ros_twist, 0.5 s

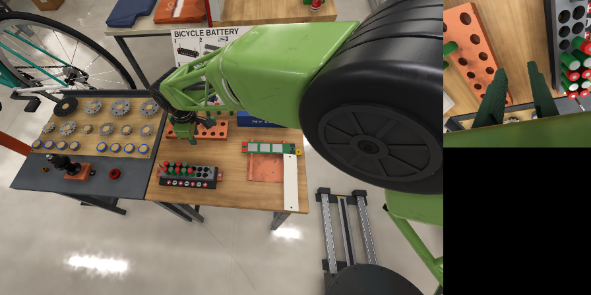R 984 87 104, 0 0 -100, -64 77 0, 30. Camera 595 225 727, 41 -25 -88, -69 -71 -12

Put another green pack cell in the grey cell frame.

twist: {linear: {x: 0.134, y: -0.173, z: -0.033}, angular: {x: 0.00, y: 0.00, z: 0.00}}
gripper: {position: 0.030}
